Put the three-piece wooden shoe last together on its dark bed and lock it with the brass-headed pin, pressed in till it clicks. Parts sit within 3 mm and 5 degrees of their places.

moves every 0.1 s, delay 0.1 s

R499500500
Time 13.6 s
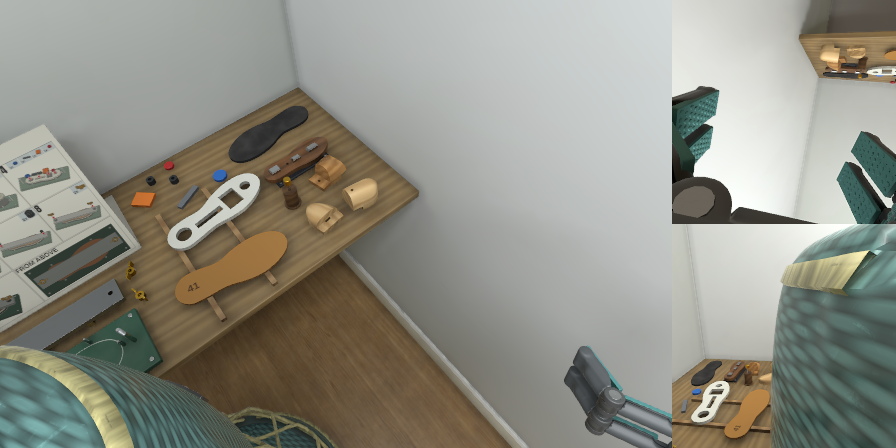C557 R567608272483536592402491485112e558672135

B498500506
B491500520
R499499501 B484499538
B478499552
R498500501 B475499557
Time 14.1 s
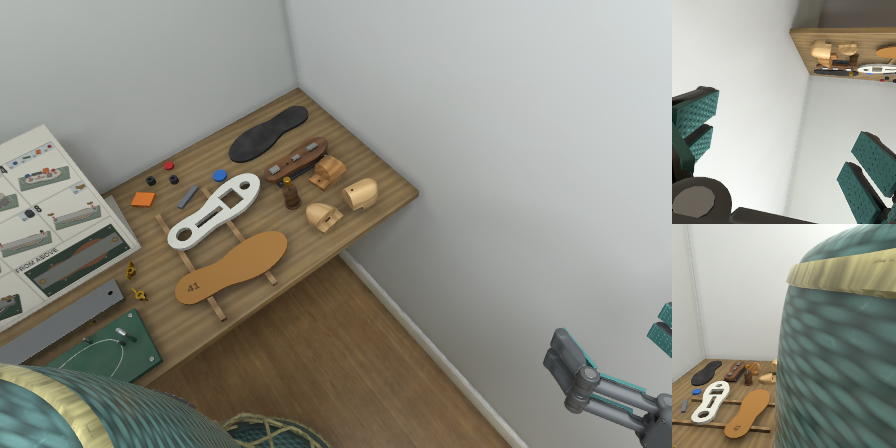C557 R559608281473536589404491475112e565672144

B476499556
B480499548
B487499532
hold
R501499499
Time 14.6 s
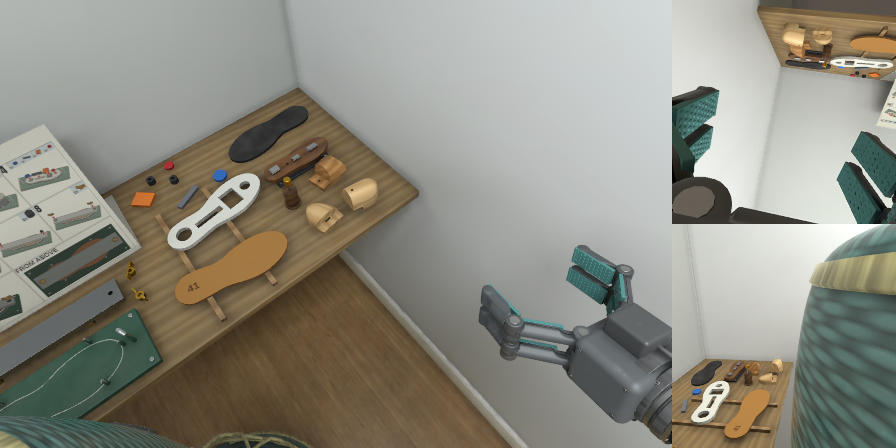C557 R547608293461536585408491461112e573672157

hold
hold
hold
hold
R499499509502500497500
R499497521504500494500
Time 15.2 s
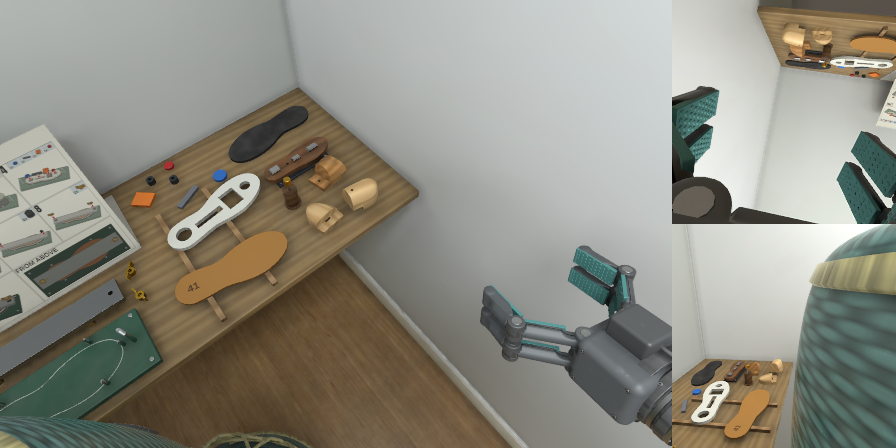C557 R548608292461536585408492461112e573672158

R498495535507500490500
R497494546510500486500
R496494550511500484500
R495494550512500484486
R493493548512501484500
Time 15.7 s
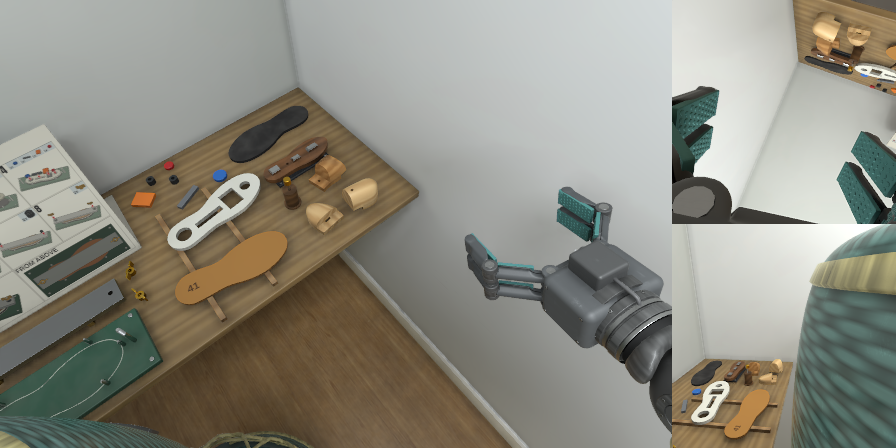C557 R547605315468531590410519461112e585660170

R491493547512501484472
R489494546511500484500
R488495544511500484460
R487496542511500484500
R486496540511499484500
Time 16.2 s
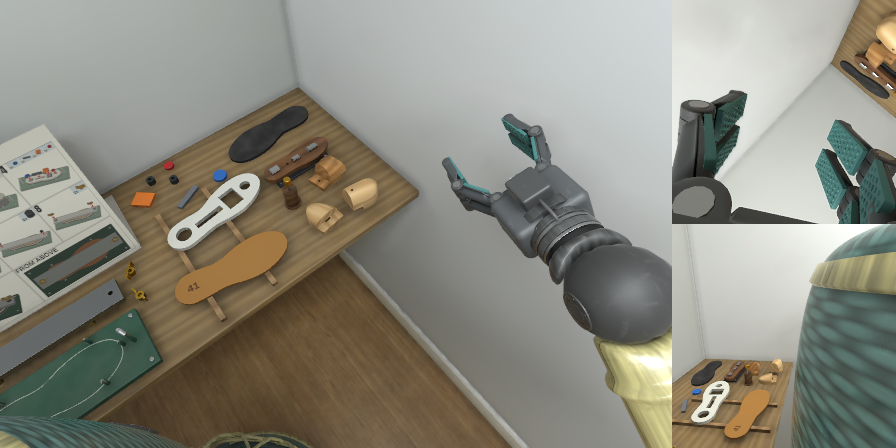C557 R542602340476520595421552469070e597642186

R484496539511499484500
R483497537511499483500
R482498535510499483500
R480499533510498483500
R479499531510497483500
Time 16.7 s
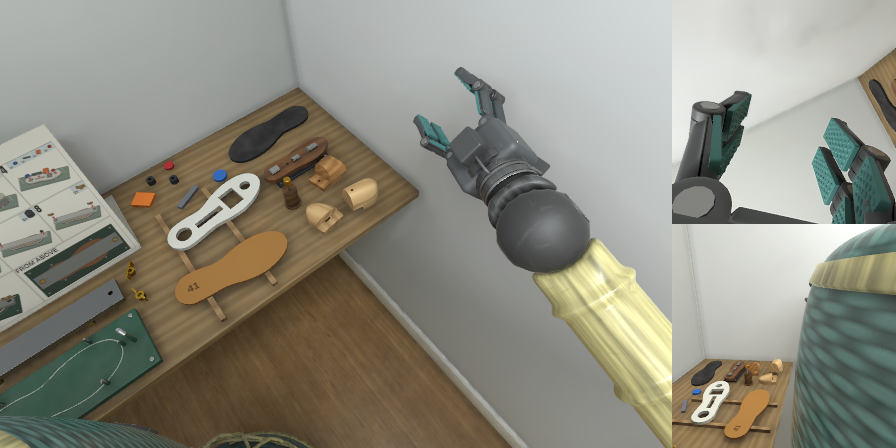C557 R533601361478509597442579480070e603624204

R479501529509497483500
R478502527509497483500
R478503526508497483500
R478504524508497483500
R478505522508496483500
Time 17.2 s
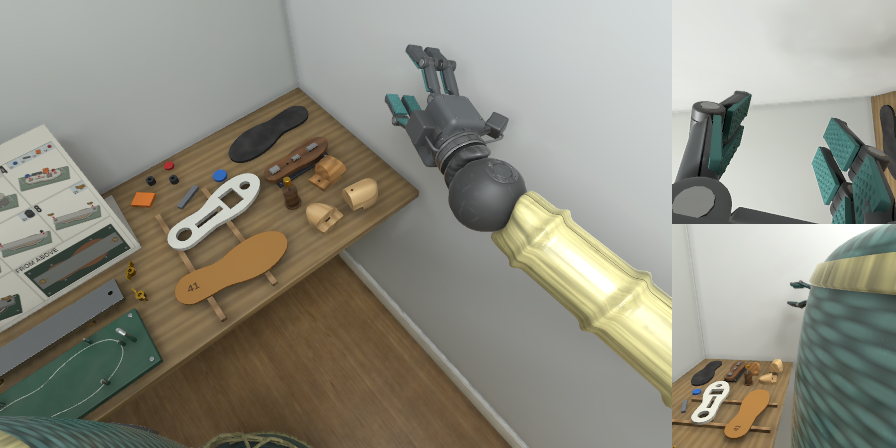C557 R521602376474501597472596492070e604606222

R478506521507495483500
R478508519507495483500
R478509517506495483500
R478509516506495483500
R479510514506494482500
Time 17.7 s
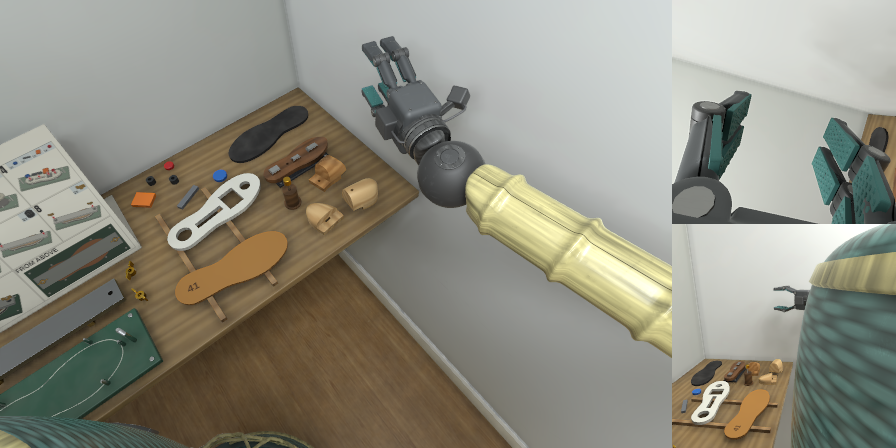C557 R510606387465498594505600504070e602597238

R480512513505494482500
R480513511504494483500e495491521
R481513510504493483500
R482514509503492483500
R483515508503492483500
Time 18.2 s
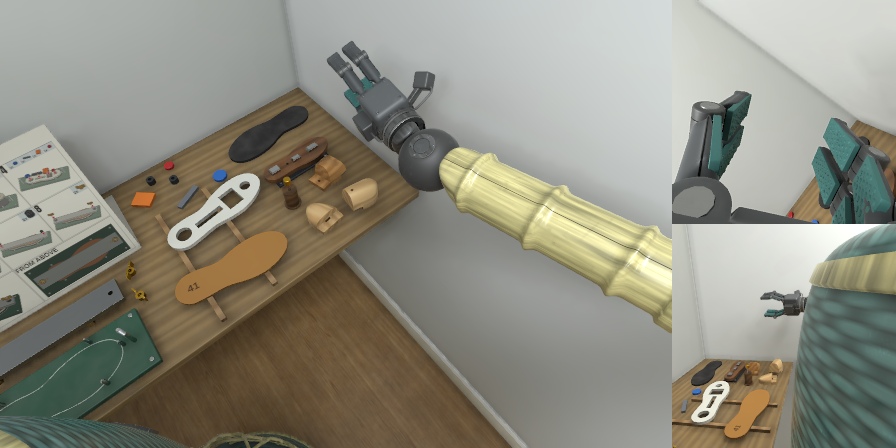C557 R499613394454504589536592515070e599591250

R484516507503492482500
R485517506502492482500
R486517505501492483500
R487518504501492483500
R488519503500491483500
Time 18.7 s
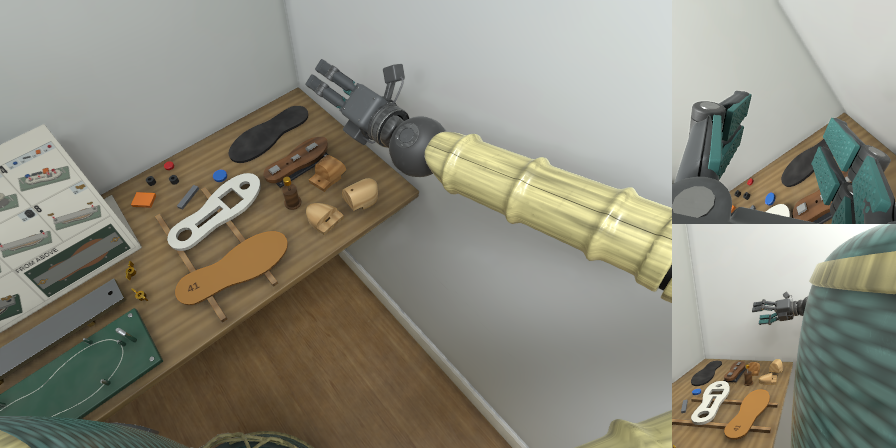C557 R491622398444517581561575526070e594582259

R490519503500491483500
R491519502500491483500
R492520501499491483500
R494520501498490483500
R494521501498490484500
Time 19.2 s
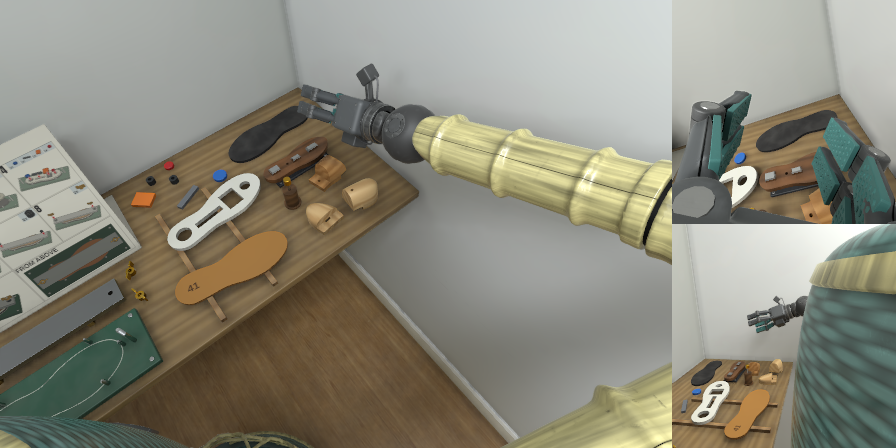C557 R486633399440536571576553538070e587570268

R496521501498490484500
R497521500497490483500
R498521499496490483500
R499521499496490484500
R500521499496490484500
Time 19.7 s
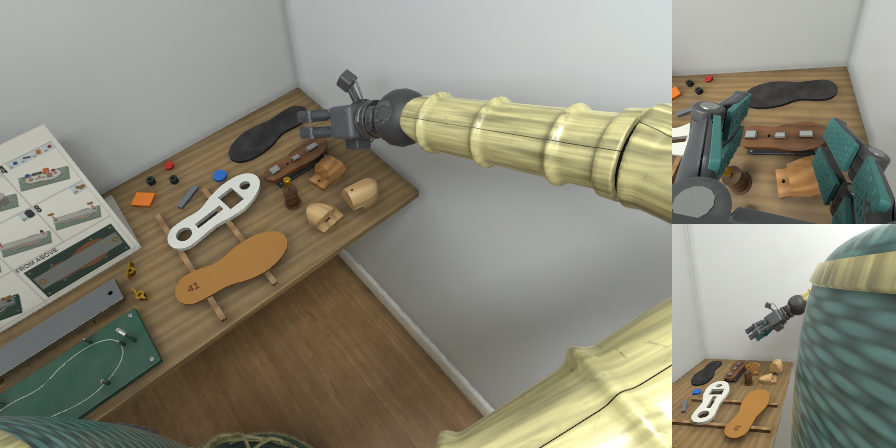C557 R485645399442558557581530551070e577559277

R502521500496490484500
R502521499496490484500
R503521499495489484500
R504520499494489485500
R505520500494490485500
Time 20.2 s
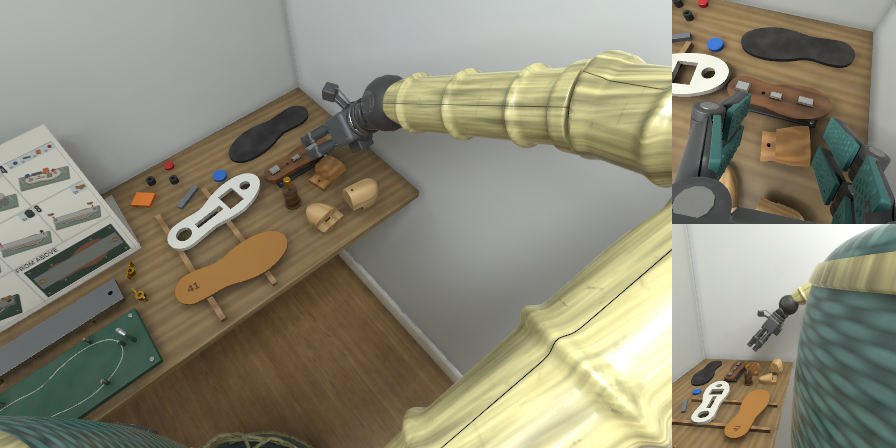C557 R486656399453578541575512565070e566551287

R506519499495490485500
R506517499495490485500
R504513499495492488500
R503509501497495492500
hold
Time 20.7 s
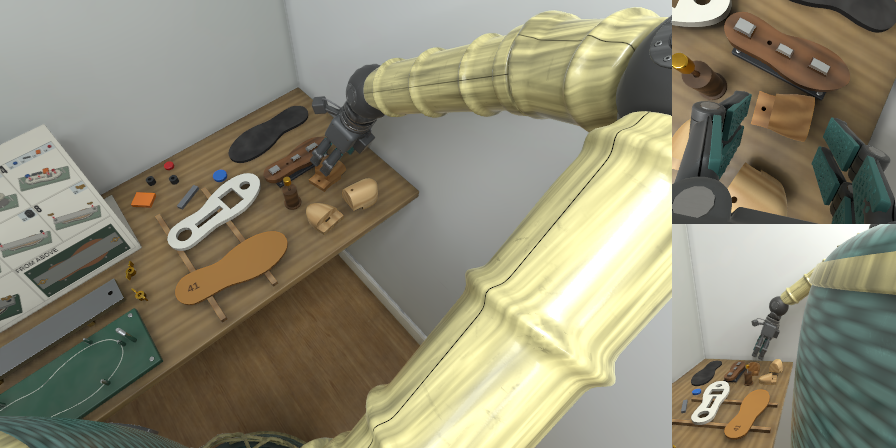C557 R489665399468591526565501576070e555546297

hold
R500499499
hold
hold
hold
R499500500
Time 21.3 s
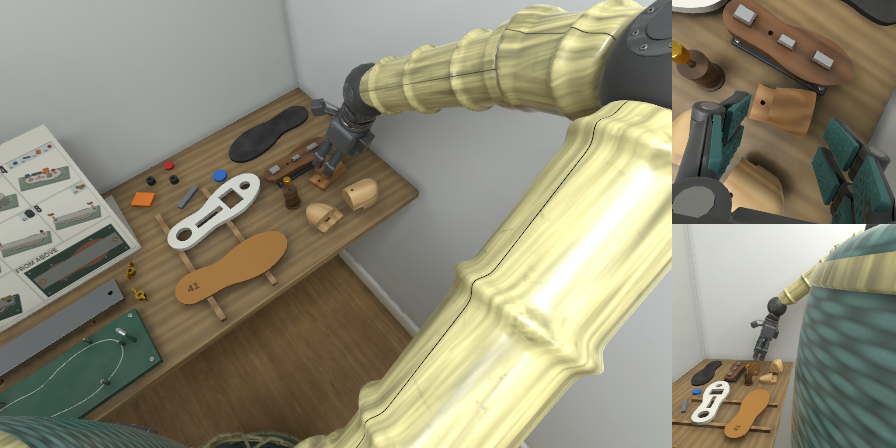C557 R489666399469592525564500577070e554546297

hold
hold
R499500499
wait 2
R496507509
R493516516
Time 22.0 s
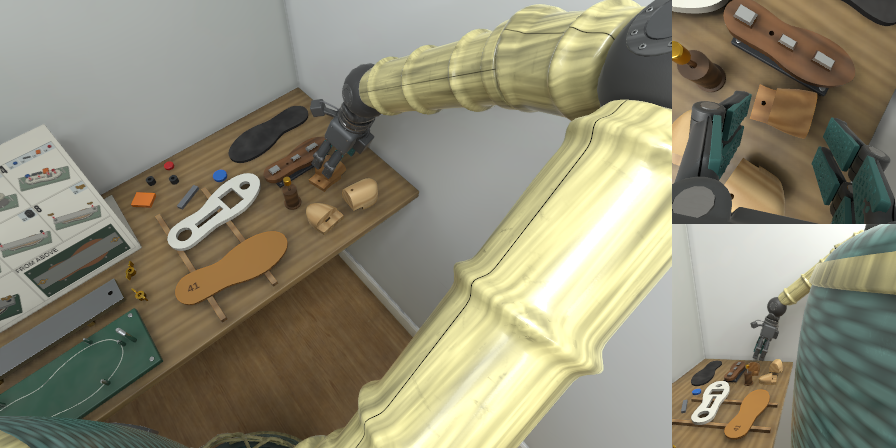C557 R489667399469592526564500577070e553547298

R491524516
R491526510e491514520
R493520505e493511514
R496512502e495506509
R498506501500501499500e498503504
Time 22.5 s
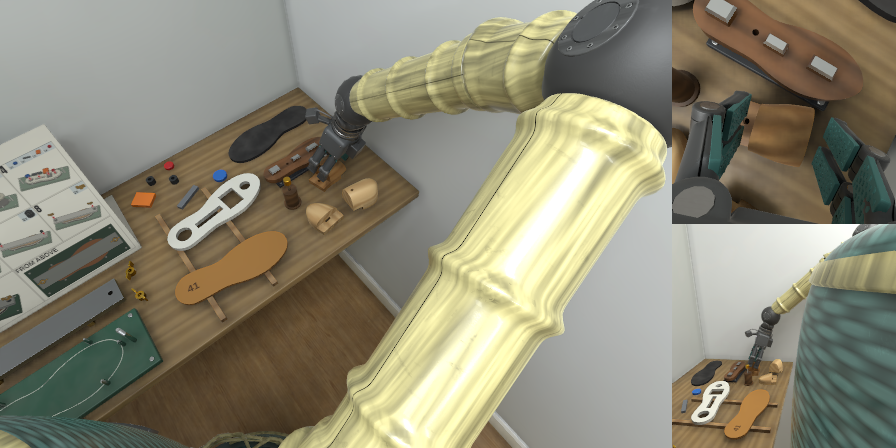C557 R485678405469592525564500577070e549553307

Re499501501
R499500500500500500500
R499498500500500500466
R500499500500500500500
hold
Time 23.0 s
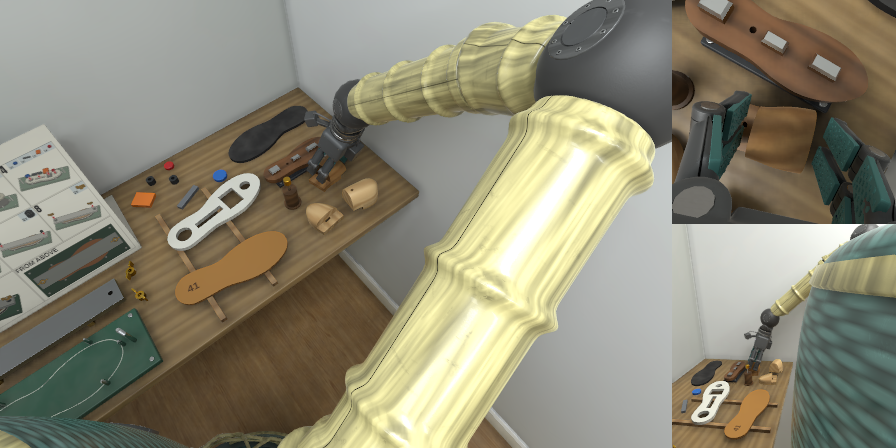C557 R485679405470592525565500576058e549554308

hold
hold
hold
R502497499500504500500
R505494498500508500500
